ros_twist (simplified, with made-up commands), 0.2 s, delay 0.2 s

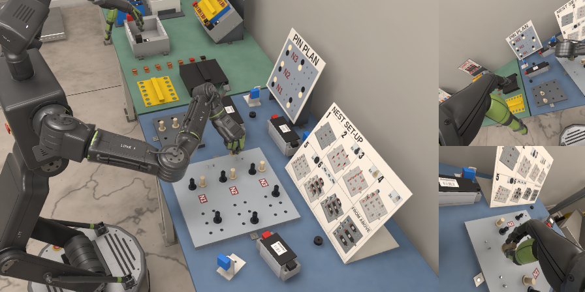R 564 -302 86, 0 0 -100, 39 -92 0, 9, tips 15 34 125, 24 58 125, 6 58 126, -10 42 59, -21 41 53. L 359 36 434, 0 0 -100, -100 0 0, 96, tips 15 12 123, 21 -106 124, 4 -106 125, -13 -107 122, -28 -104 102. Base. Camera -74 -1247 1174, 38 62 -69, 85 -53 0

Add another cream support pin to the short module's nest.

right_twist: {linear: {x: 0.014, y: -0.231, z: -0.018}, angular: {x: -0.01, y: 0.01, z: -0.37}}
right_gripper: {position: 0.000}
right_thumb: {thumb_x: 0.000, thumb_y: 0.000, thumb_z: 0.000}
right_index: {index_x: 0.000, index_y: 0.000, index_z: 0.000}
right_middle: {middle_x: 0.000, middle_y: 0.000, middle_z: 0.000}
right_ring: {ring_x: 0.000, ring_y: 0.000, ring_z: 0.000}
right_little: {little_x: 0.000, little_y: 0.000, little_z: 0.000}
left_twist: {linear: {x: 0.000, y: 0.000, z: 0.000}, angular: {x: 0.00, y: 0.00, z: 0.00}}
left_gripper: {position: 0.096}
left_thumb: {thumb_x: 0.000, thumb_y: 0.000, thumb_z: 0.000}
left_index: {index_x: 0.000, index_y: 0.000, index_z: 0.000}
left_middle: {middle_x: 0.000, middle_y: 0.000, middle_z: 0.000}
left_ring: {ring_x: 0.000, ring_y: 0.000, ring_z: 0.000}
left_little: {little_x: 0.000, little_y: 0.000, little_z: 0.000}
cmd_vel: {linear: {x: 0.000, y: 0.000}, angular: {z: 0.00}}
